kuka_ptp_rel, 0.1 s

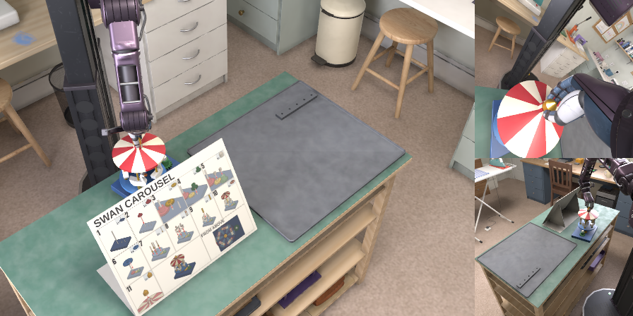R joints -13 115 -77 92 4 59 -1, 88 -485 1011, 0 0 -100, -3 100 0, 17, tips 13 24 104, 20 54 105, 5 53 105, -9 34 49, -18 34 44. Torso joints 812. Base. Camera 237 -1662 2197, 8 67 -74, 99 -11 0

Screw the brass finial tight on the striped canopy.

PTP_REL {A1 2.50, A2 0.03, A3 -4.57, A4 1.04, A5 7.83, A6 -0.27, A7 1.53}
GRIP(2.3)
